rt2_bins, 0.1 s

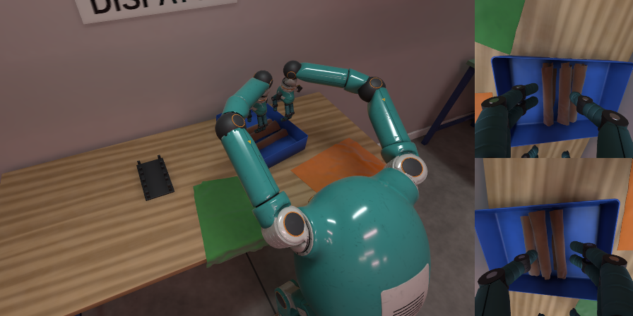R 617 -107 171, 15 1 -99, -98 -13 -15, 49, tips 0 -34 145, 12 33 147, -12 32 146. L 596 38 175, 15 1 -99, 98 14 15, 48, tips 0 33 146, 12 -32 147, -12 -32 146. Base. Camera -237 540 977, 62 -31 -72, -44 -90 1

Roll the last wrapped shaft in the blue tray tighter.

0 128 130 123 128 128 128 155 128 128 128 128 128 128 128 128 128 128 126 123 127 130 128 158 128 128 128 128 128 128 128 128 128 128 128 128
